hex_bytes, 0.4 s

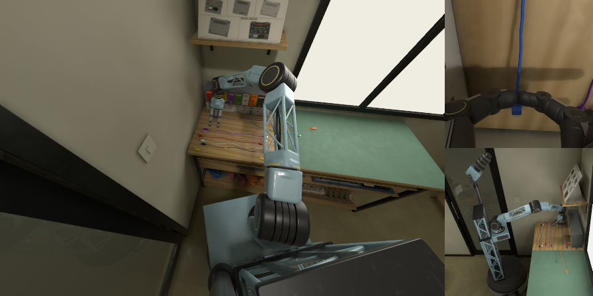R -51 817 894, -13 99 -1, -10 -3 -99, 0, tips 0 -14 158, 30 116 164, 0 7 160, -30 116 164. Base. Camera 1625, 0 82 58, 100 0 0

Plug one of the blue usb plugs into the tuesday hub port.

7FD8027C7800800800FFF80081B7F38007C08238007D87E88007B882E800800800
